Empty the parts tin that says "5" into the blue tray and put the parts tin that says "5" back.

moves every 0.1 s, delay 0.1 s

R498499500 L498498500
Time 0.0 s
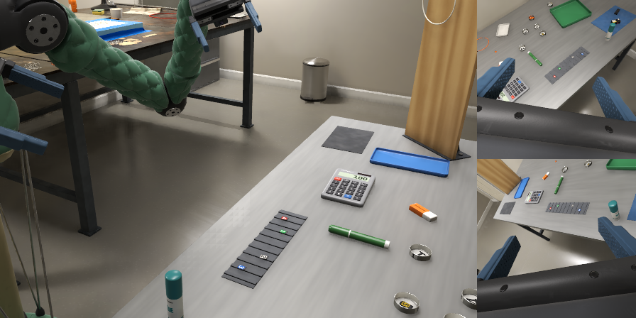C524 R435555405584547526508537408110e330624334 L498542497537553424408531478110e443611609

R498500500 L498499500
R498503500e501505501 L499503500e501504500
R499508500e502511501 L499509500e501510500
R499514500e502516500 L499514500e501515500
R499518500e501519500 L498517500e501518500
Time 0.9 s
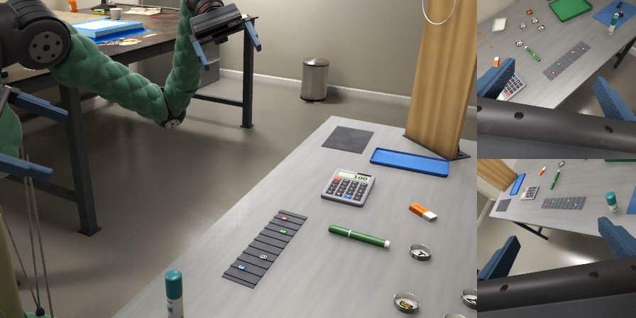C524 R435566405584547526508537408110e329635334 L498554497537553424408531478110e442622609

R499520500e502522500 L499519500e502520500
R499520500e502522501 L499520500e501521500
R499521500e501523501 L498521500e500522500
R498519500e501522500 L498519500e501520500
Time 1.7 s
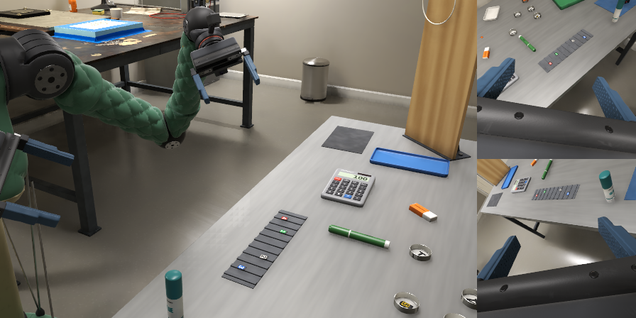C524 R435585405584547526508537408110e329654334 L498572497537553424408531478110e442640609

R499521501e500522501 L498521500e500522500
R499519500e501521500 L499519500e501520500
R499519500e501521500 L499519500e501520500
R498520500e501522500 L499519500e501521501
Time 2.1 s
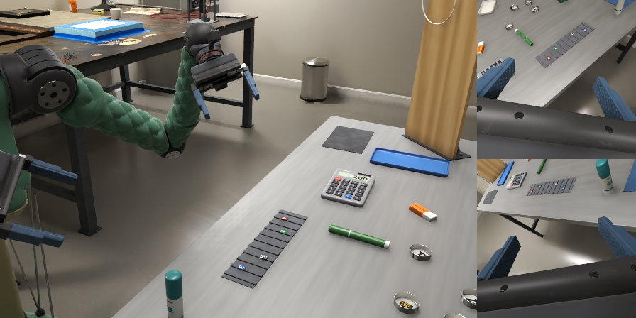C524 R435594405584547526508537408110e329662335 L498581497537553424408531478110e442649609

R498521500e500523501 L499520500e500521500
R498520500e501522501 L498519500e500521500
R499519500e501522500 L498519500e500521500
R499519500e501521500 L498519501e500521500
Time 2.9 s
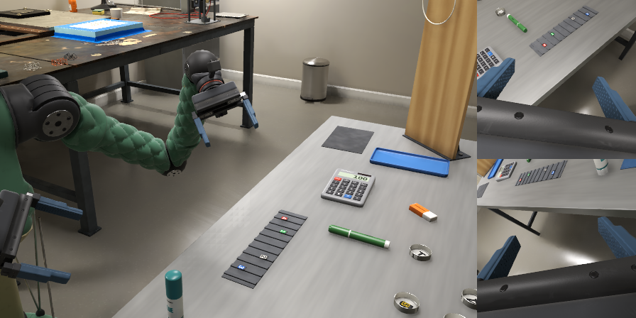C524 R435611405584547526508537408110e329680334 L498599497536553424408531478110e442667609

R498507500e503510499 L498506500e503509501
hold
hold
hold
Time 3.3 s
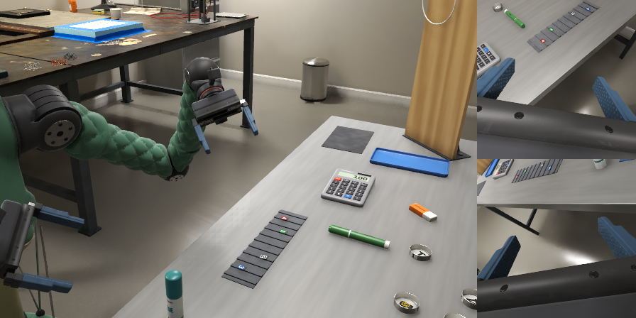C524 R435615405584547526508537408110e331684334 L498602497536553424408531478110e444670609

R499500500
hold
L501499497500499500500
L508499487499497501500
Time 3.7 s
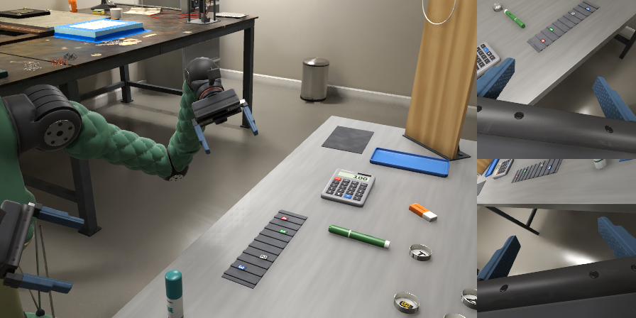C524 R435615405584547526508537408110e331684334 L498602497537553424408531478110e443670609

L515498475499494502500
L522497464499492502500
L526497457498490503500
L528497454498489503500e541451501
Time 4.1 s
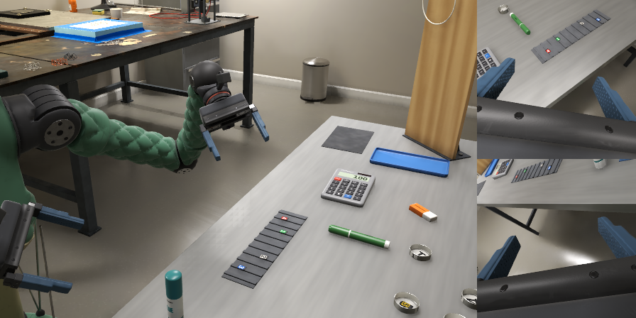C524 R435615405584547526508537408110e331684334 L506602486542554427409528469110e451663610

L528496453498489503497e543442500
L528496453498489503500e543435497
L528497454497489503489e540429496
L526497458497490503500e536425494
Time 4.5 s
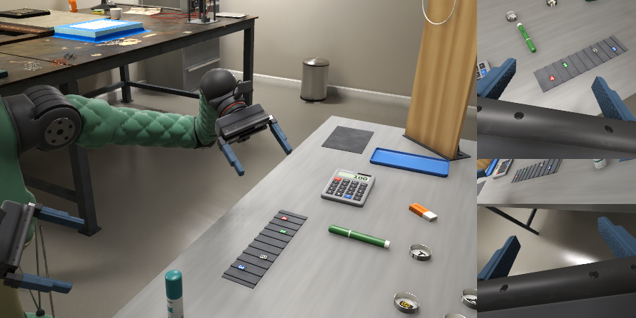C524 R435615405584547526508537408110e331684334 L518601467550554432414522454099e469640609

L523498461498491503491e533421490
L520497466498492502500e527423488
L517497472498493502500e519420490
L515498477498494502500e512416488
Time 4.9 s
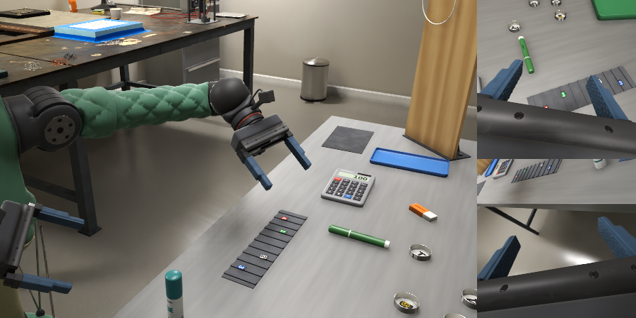C524 R435615405584547526508537408110e331684334 L528601451556555438420518443090e482608606

Re500501501 L515499476499494502492e512413482
L517499474499493501500e512416473
L518502469499493502500
L520500468498493502491
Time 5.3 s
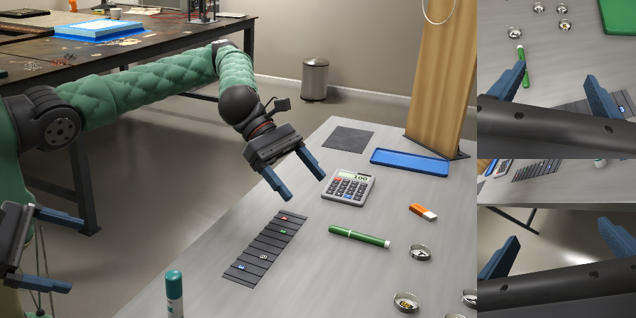C524 R435615405584547526508537408110e331684334 L535602441560555442425514435082e487575599

L523502465498491503500
L528505460498490504492
L530507456498489504500
L530511456498489503500
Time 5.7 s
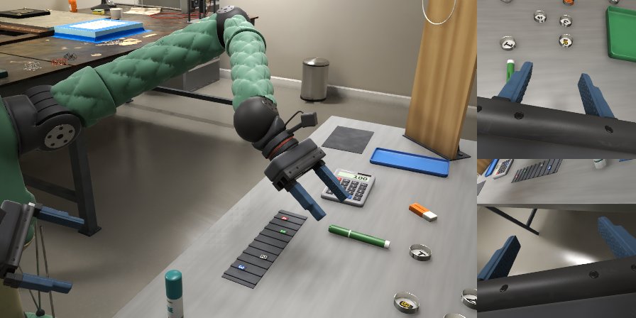C524 R435615405584547526508537408110e331684334 L547604425564557449433509426065e493549579

L530514458498489503500
L531517461498489503500
L529518467498490503500
L526519471498491502500
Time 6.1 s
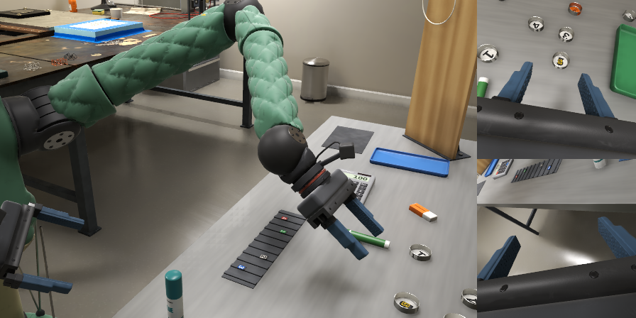C524 R435615405584547526508537408110e331684334 L560611408569559458445504416065e500538552

L521517478498492502500
L515513485498494502500
L508507493
L502501498
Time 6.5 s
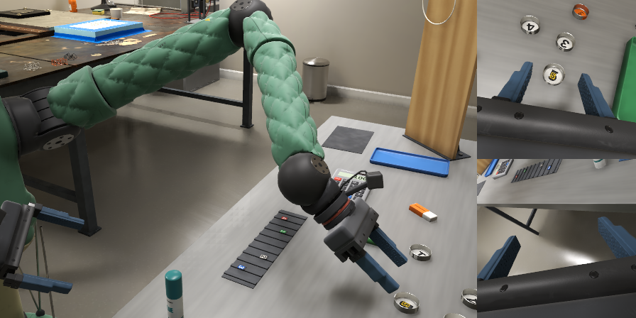C524 R435615405584547526508537408110e332684334 L568619399570561463454500411065e504538535

hold
hold
hold
hold
hold
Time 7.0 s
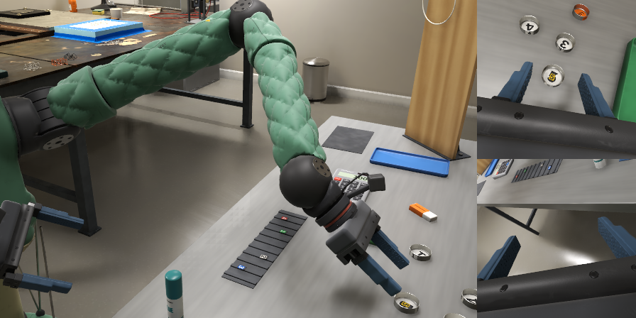C524 R435615405584547526508537408110e331684334 L568619399571561463454500411065e505539534

L498496501
hold
hold
hold
L505508497500499500500
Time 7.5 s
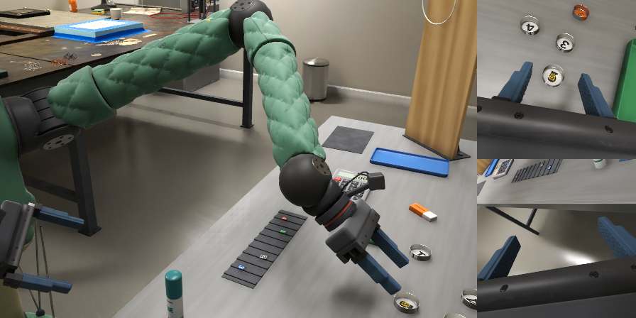C524 R435615405584547526508537408110e331684334 L568619399571561463454500411065e504538534

L510517494
L511522493501499499500
L508517495
L504513498
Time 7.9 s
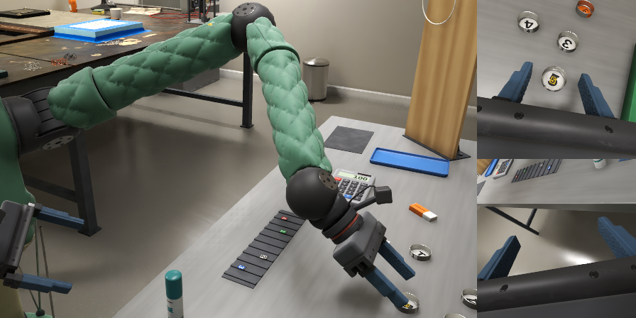C524 R435615405584547526508537408110e331684334 L572625397571561464455500411065e506541530

L502508499
L500504500
hold
L499499500
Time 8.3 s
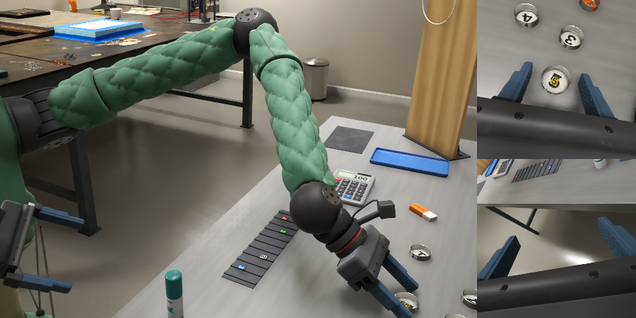C524 R435615405584547526508537408110e332684334 L573630396572560465455501411065e507543528

L499499500500500500460
L499499500500500500460
L499499500500500500460
L499499500500500500460
L500499501500500500490
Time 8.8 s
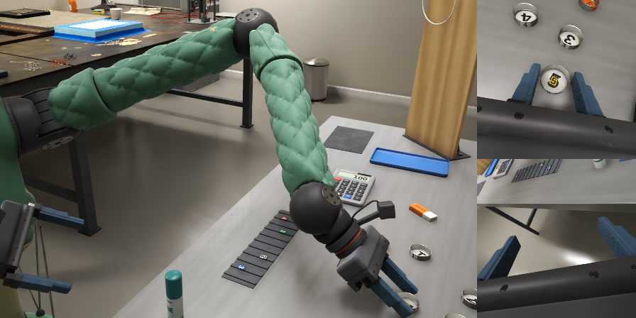C524 R435615405584547526508537408110e331684334 L573630396571560464455500411039e507543528

L499499501500500500490
L499499501500500500490
hold
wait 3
L499488501
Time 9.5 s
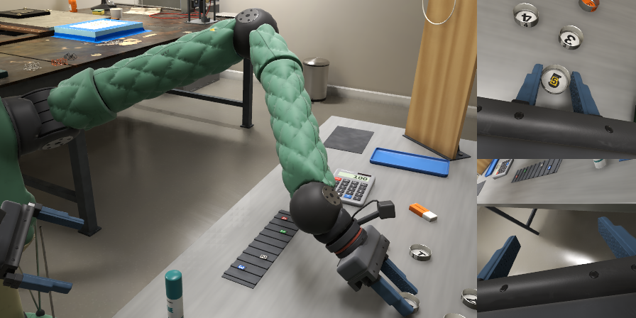C524 R435615405584547526508537408110e331684334 L573630396571560464455500411039e508543528

L500476503501499500500
L504464513500494500500
L508463526500488500500
L514473542500484500500
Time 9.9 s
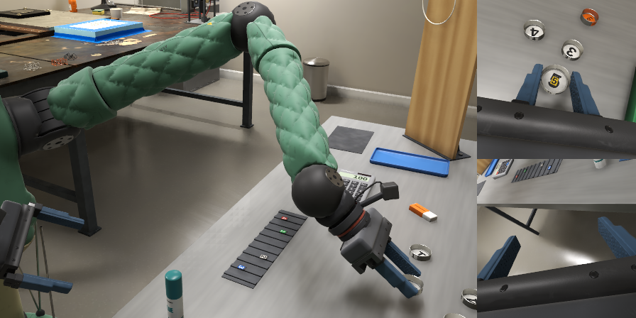C524 R435615405584547527508537408110e332684334 L574622398572560467458500409039e506540531

L518487553500483500500
L521497559501483500500
L521498559501483500500
L520497559501482499500
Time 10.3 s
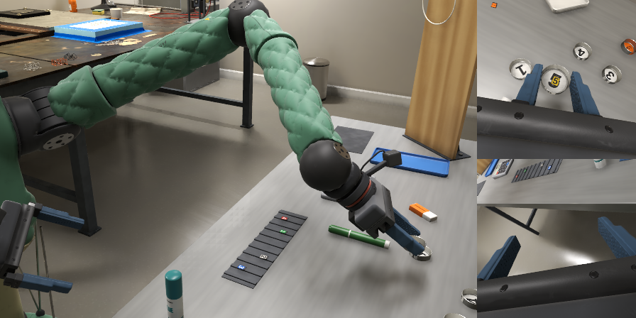C524 R435615405584547526508537408110e331684334 L583616421578561486482500402039e503539541

L519497559500482499500
L519498559500482500500e500511519
L520498560500482500500e500512519
L519498559501482500500e499510516
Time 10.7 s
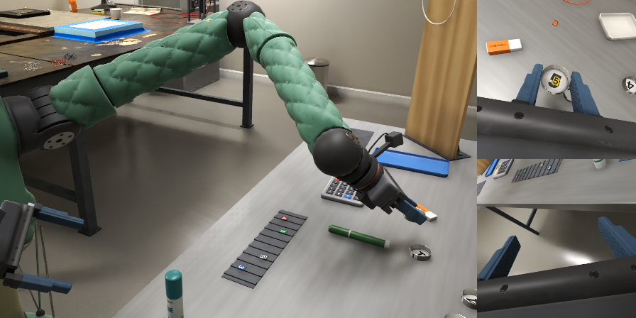C524 R435615405584547526508537408110e331684334 L590615443580561503504500400039e502542553

L519498558501482500500e499510514
L518498559500482500500
L518497559500482499500
L518498559501483499500
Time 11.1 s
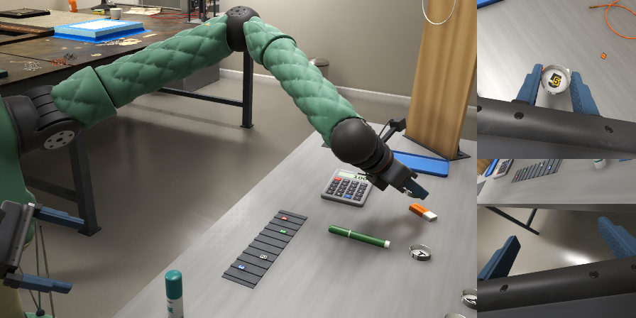C524 R435615405584547526508537408110e331684334 L599616470575561525532500405039e500546563

L518497558501483500500
L518498559500482500500
L517497559500482500500e501511507
L517497559501482500500e501512506
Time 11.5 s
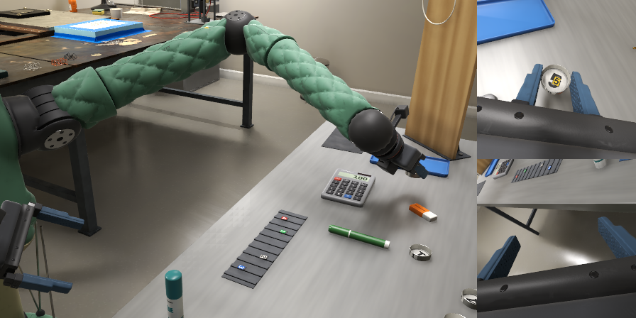C524 R435615405584547526508537408110e331684334 L607616494567561543554500416039e498550570

L517498559501483499500
L517499557501483499500
L516499556500483500500
L515502553500484500500
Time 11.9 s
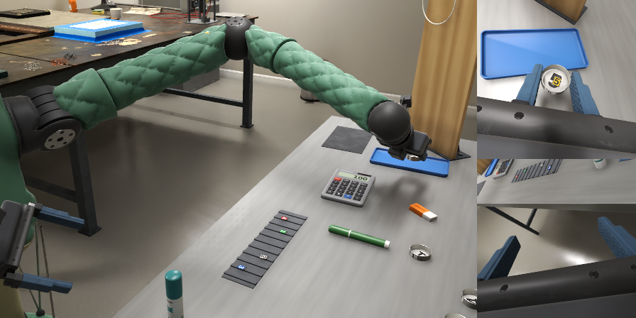C524 R435615405584547526508537408110e331684334 L614616516556561557571500429039e498555575

L512506546500486499500
L509509537501488499500
L506508525501491500500
L503503514
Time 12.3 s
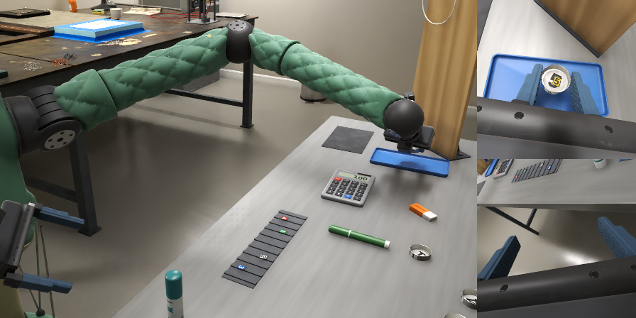C524 R435615405584547526508537408110e331684334 L620620536542560568585500447039e498557575

Le505505494
L498497500
hold
L498498500501502502500
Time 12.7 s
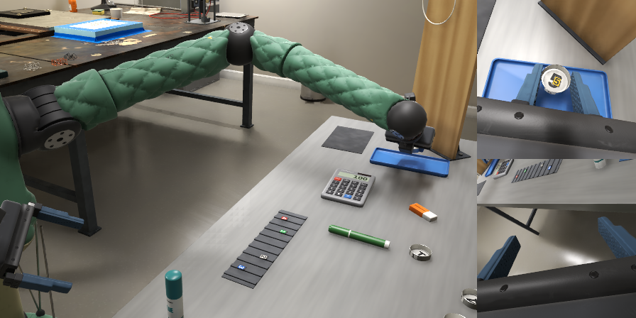C524 R435615405584547526508537408110e331684334 L621621539540560569586501449039e499559575

L499497500508511513500
L499497500515522525500
L498497500520530534500
L498497500522533537500
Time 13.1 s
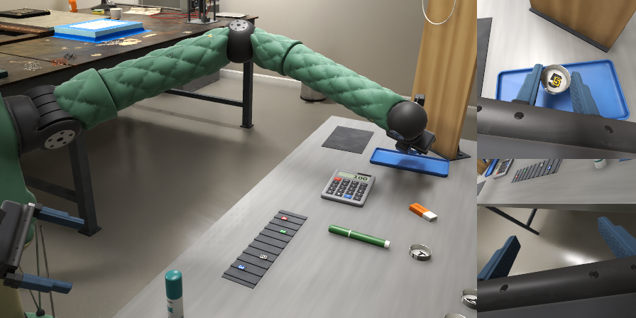C524 R435615405584547526508537408110e331684334 L621621538540560569571528435039e499556573

L498497500523534539500e503490486
L499498500522534539500
L499498501522535539500
L498497501523535539500
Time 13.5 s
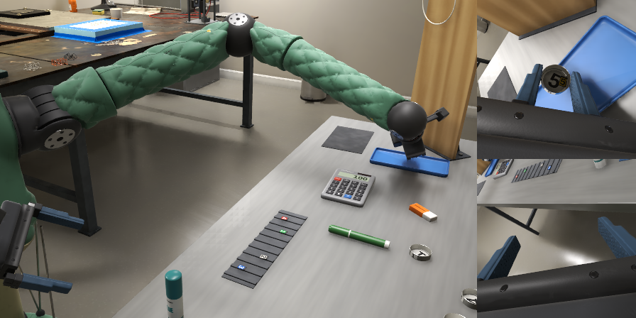C524 R435615405584547526508537408110e331684334 L621621538540561569506573432039e499552571

L498497500523534539500e503490484
L498496499523534538500
L498498500522534539500
L499497500522533538500
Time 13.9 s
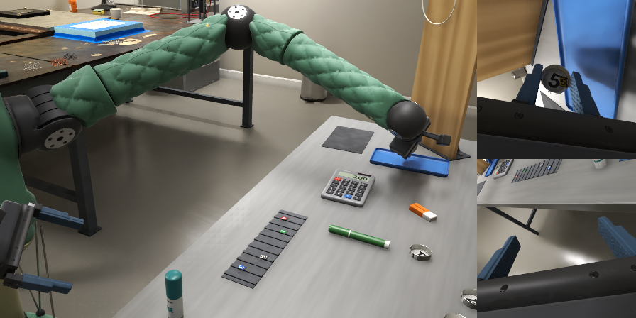C524 R435615405584547526508537408110e331684334 L621621538541560569438573473039e498546567

L499497500520530534500e504494484
L498498500518526530500
L498497502517518520500
L499495502517512511500
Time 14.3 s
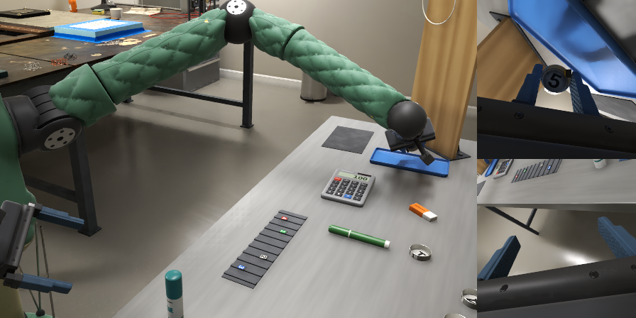C524 R435615405584547526508537408110e331684334 L621621538540560569410541516039e498541564

L499495501517509506500
L499495500515507504500
L499495501510504502500
hold
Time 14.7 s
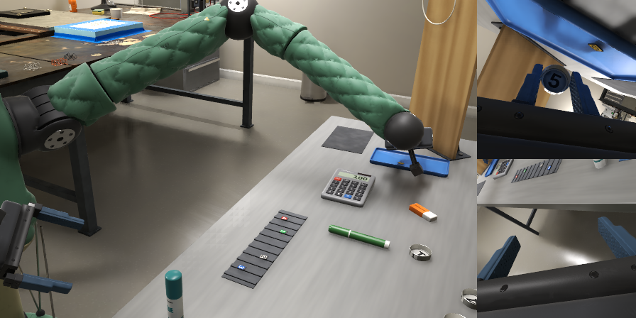C524 R435615405584547526508537408110e331684334 L621620539544547576410522538039e498537557

hold
L498498500500500500500
hold
hold
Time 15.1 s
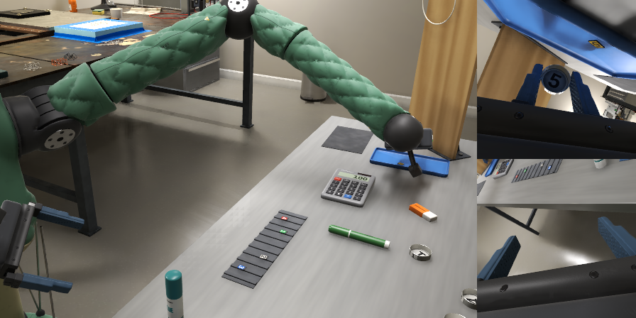C524 R435615405584547526508537408110e331684334 L621620539544546577410521539039e498537556

hold
L498497500
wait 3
L498497500492493487500e505510501
L498497500484484473500
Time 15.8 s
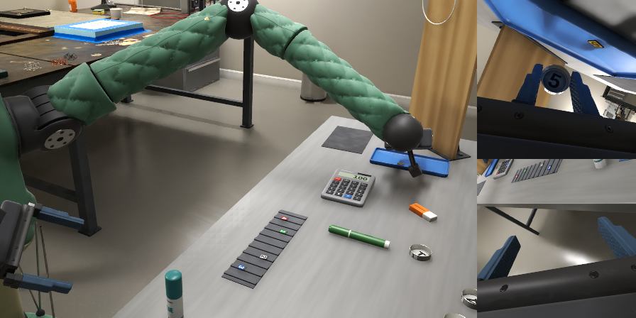C524 R435615405584547526508537408110e331684334 L621620539545546577410523538039e498537556

L499498501478477462500
L499498500476475458500e506519507
L499498500475474457500
L498498501474474456500
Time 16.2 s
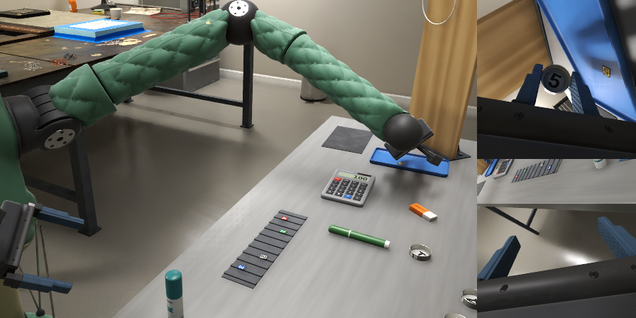C524 R435615405584547526508537408110e331684334 L621620539545546576432573495039e499542561

L498497501475474457500e506520506
L497496498476475458500
L494492485481486473500
L489485468486498488500
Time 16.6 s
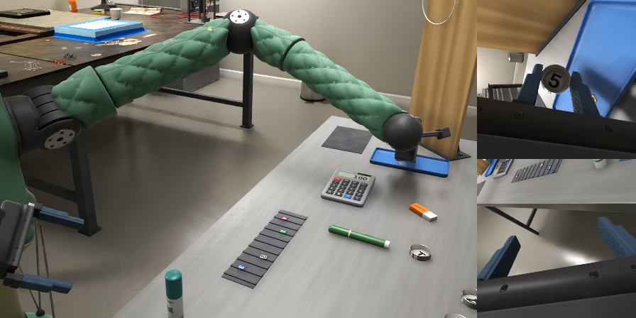C524 R435615405584547526508537408110e331684334 L621620539545547576485588455039e499549567

L483482455488505497500
L481484450488506498500e500497497
L482489447488507498500e502499495
L482495447487507498500e503499492
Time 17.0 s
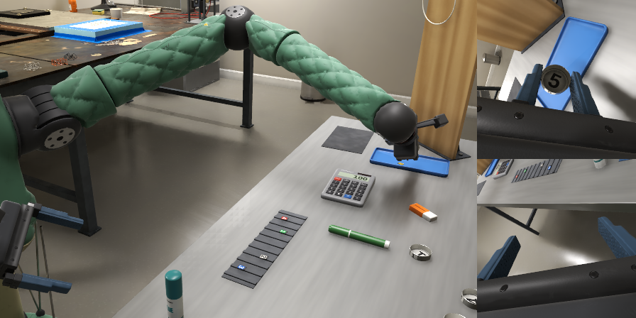C524 R434615405584547526508537408110e331684334 L614613519553556564494578437039e498547569

L481498445487507498500e504498489
L480499444487507498500e505499488
L481499445487507499500e506500487
L480499445487508499500
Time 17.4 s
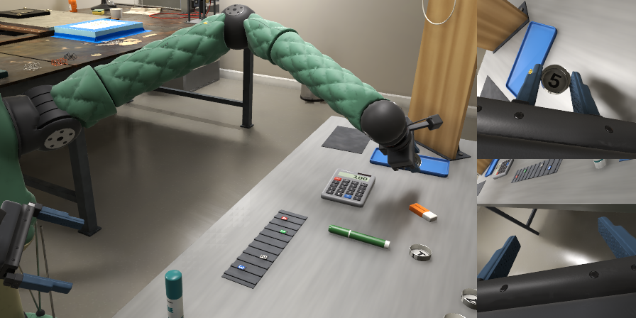C524 R435615405584547526508537408110e331684334 L607613496560564548489566425039e498546568

L480499444487508498500
L480499444487507498500
L480499443487507498500
L481498444487507498500e507500481
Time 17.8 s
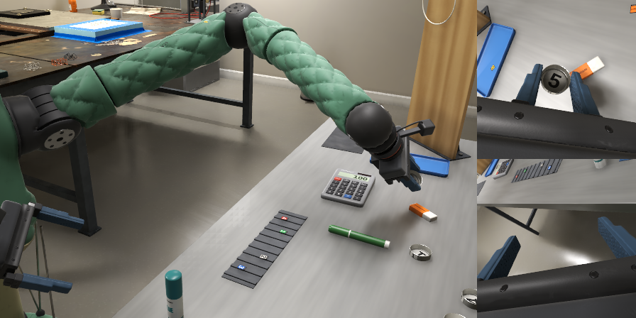C524 R435615405584547526508537408110e331684334 L599613473566570529482551416039e499544563

L480499444487508498500e508502481
L480499445487508498500e508501480
L479498444487507498500e508499477
L480498444487507498500e508500476
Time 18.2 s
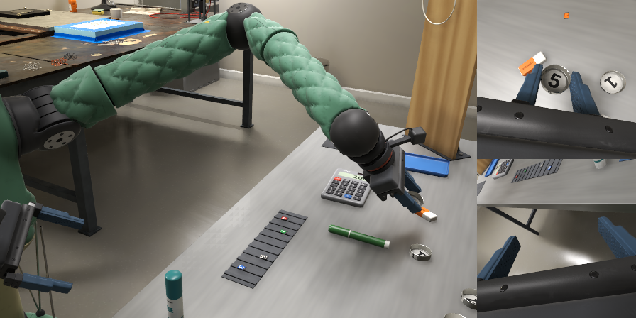C524 R435615405584547526508537408110e331684334 L593614452569571511476538411039e501544557

L480498444487507497500e508501475
L480498444487508497500
L480497445487508498500
L480497445487507498500
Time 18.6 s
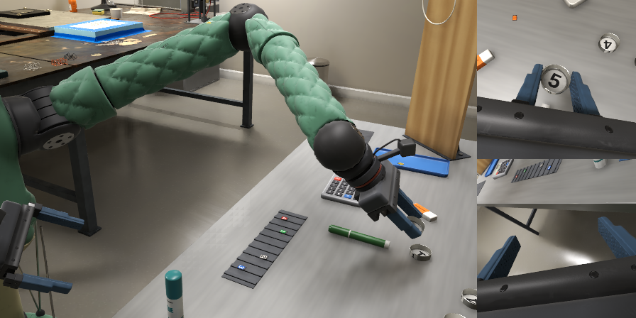C524 R435615405584547526508537408110e331684334 L585614429572569492468522408039e503543549

L480498446488507498500
L481501449489507498500e509508471
L483509456489506498500
L487518466491505498500
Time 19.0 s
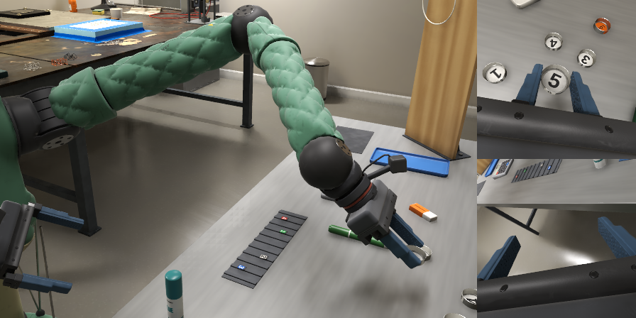C524 R435615405584547526508537408110e331684334 L576614404572564471458506409039e506543539

L491523478e506505476
L495525488498502499500e503498475
L497521495e502499481
L498518499500500500500
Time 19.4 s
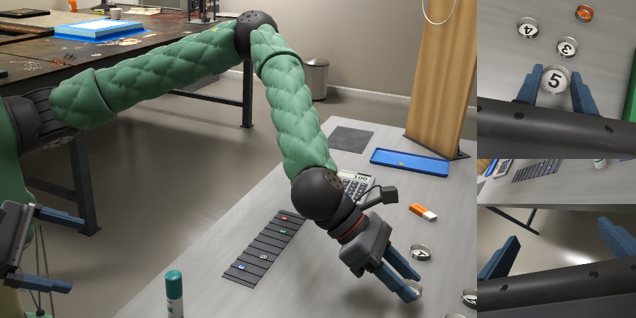C524 R435615405584547526508537408110e331684334 L573624396571560464455500411039e508545532

L499512501
L499507501
L499503500
hold
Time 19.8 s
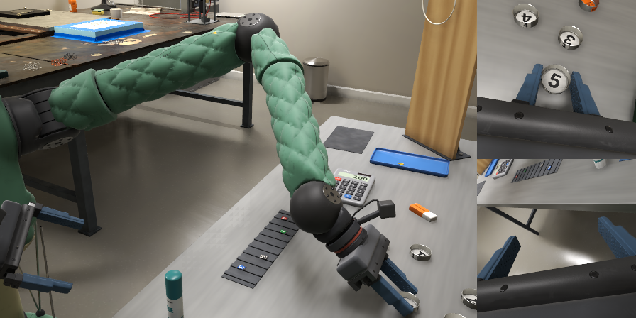C524 R435615405584547526508537408110e331684334 L573629396571560464455500411039e508546530

hold
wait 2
L499498500500500500525
hold
hold
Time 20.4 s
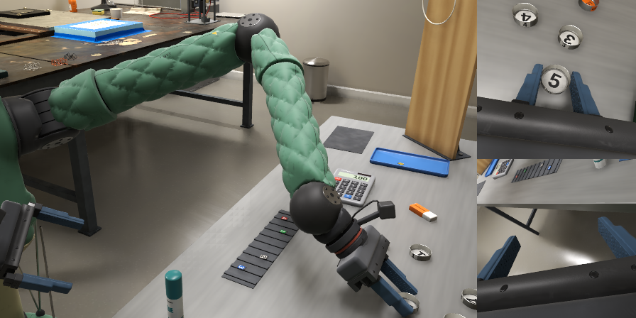C524 R435615405584547526508537408110e331684334 L573630396571560464455500411040e509546529

hold
L498497501
L496490502
L493480503
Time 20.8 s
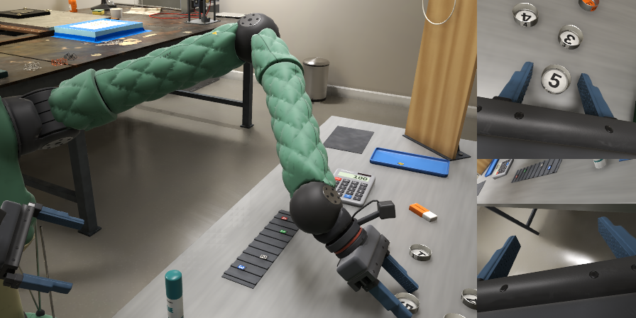C524 R435615405584547526508537408110e331684334 L573629396571561464455500411064e509546530

L487469506
L482463509
L478462511
L477464511
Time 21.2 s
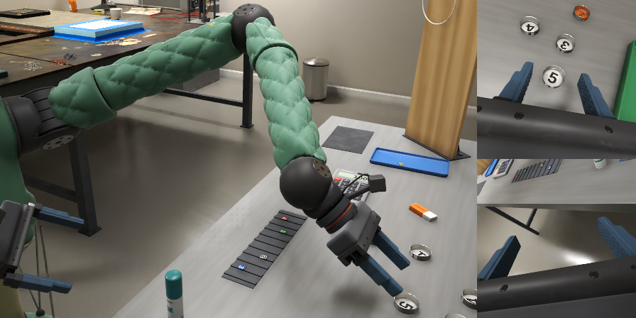C524 R435615405584547526508537408110e331684334 L568617399571560464455500411064e506542535

L479469510
L483476508
L490486504
hold
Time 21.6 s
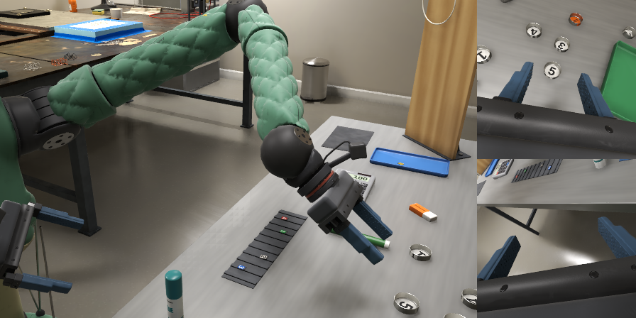C524 R435615405584547526508537408110e331684334 L561607402571560464455500411064e502537542

hold
hold
hold
hold
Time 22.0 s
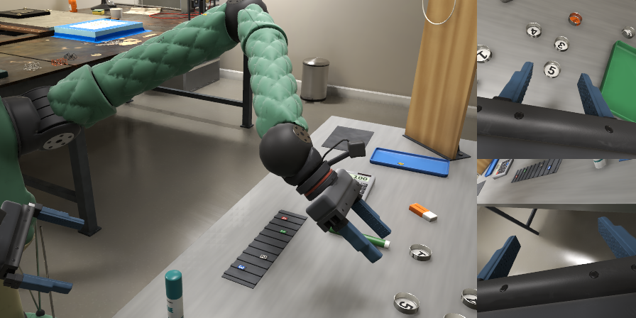C524 R435615405584547526508537408110e331684334 L560606402571561464455500411064e502536542

hold
hold
hold
hold
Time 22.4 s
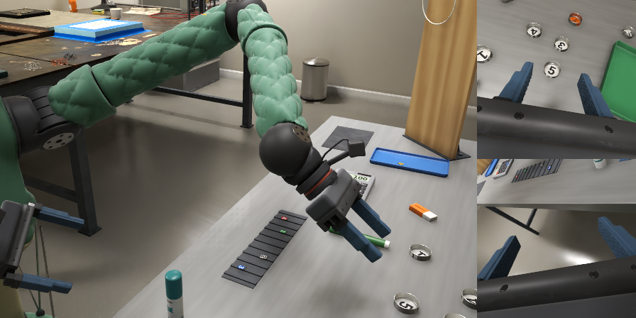C524 R435615405584547526508537408110e331684334 L560606402571561464455500411064e502536542

hold
hold
hold
hold
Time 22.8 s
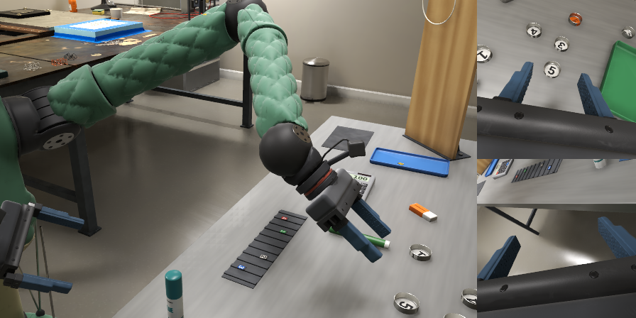C524 R435615405584547526508537408110e331684334 L560606402571561464455500411064e502536542

done
